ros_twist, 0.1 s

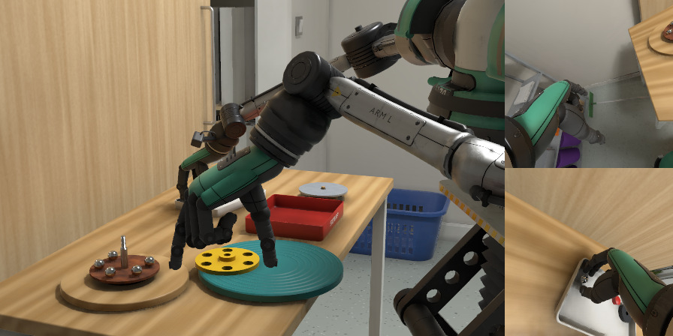R 479 -619 824, -2 0 -100, 78 -63 -2, 26, tips 14 26 125, 24 67 125, 7 67 126, -9 39 62, -21 40 55. L 422 200 1002, 0 0 -100, -100 0 0, 64, tips 15 7 124, 15 -100 125, 6 -44 74, -10 -40 66, -21 -39 60. Base. Camera 423 933 1292, -5 -97 -25, -100 5 -1

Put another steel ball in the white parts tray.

right_twist: {linear: {x: 0.008, y: 0.006, z: 0.201}, angular: {x: 0.00, y: 0.01, z: 0.17}}
right_gripper: {position: 0.026}
right_thumb: {thumb_x: 0.000, thumb_y: 0.000, thumb_z: 0.000}
right_index: {index_x: 0.000, index_y: 0.000, index_z: 0.000}
right_middle: {middle_x: 0.000, middle_y: 0.000, middle_z: 0.000}
right_ring: {ring_x: 0.000, ring_y: 0.000, ring_z: 0.000}
right_little: {little_x: 0.000, little_y: 0.000, little_z: 0.000}
left_twist: {linear: {x: 0.000, y: 0.000, z: 0.000}, angular: {x: 0.00, y: 0.00, z: 0.00}}
left_gripper: {position: 0.064}
left_thumb: {thumb_x: 0.000, thumb_y: 0.000, thumb_z: 0.000}
left_index: {index_x: 0.000, index_y: 0.000, index_z: 0.000}
left_middle: {middle_x: 0.000, middle_y: 0.000, middle_z: 0.000}
left_ring: {ring_x: 0.000, ring_y: 0.000, ring_z: 0.000}
left_little: {little_x: 0.000, little_y: 0.000, little_z: 0.000}
cmd_vel: {linear: {x: 0.000, y: 0.000}, angular: {z: 0.00}}
